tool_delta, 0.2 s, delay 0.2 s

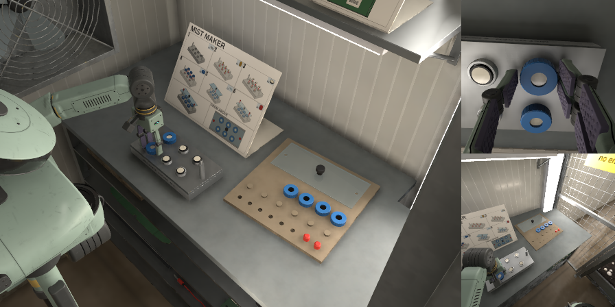R -248 1009 1034, 0 100 1, -74 0 68, 49. Camera 1074, 0 71 70, 100 0 0

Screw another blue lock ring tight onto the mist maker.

R500500501500501421501
